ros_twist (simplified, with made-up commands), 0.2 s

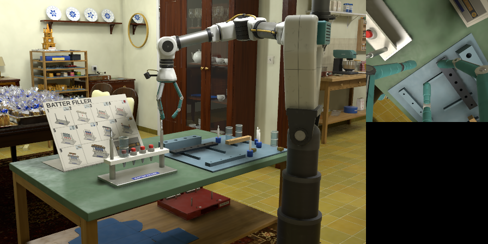R 605 -204 203, 1 0 -100, 1 -100 0, 46, tips 0 -29 199, 25 14 199, -25 15 200. Base. Camera -200 1322 507, 42 -89 -19, -90 -43 0

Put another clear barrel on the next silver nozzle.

twist: {linear: {x: -0.069, y: -0.232, z: -0.034}, angular: {x: 0.00, y: 0.00, z: 0.00}}
gripper: {position: 0.046}
thumb: {thumb_x: 0.000, thumb_y: 0.000, thumb_z: 0.000}
index: {index_x: 0.000, index_y: 0.000, index_z: 0.000}
middle: {middle_x: 0.000, middle_y: 0.000, middle_z: 0.000}
cmd_vel: {linear: {x: 0.000, y: 0.000}, angular: {z: 0.00}}
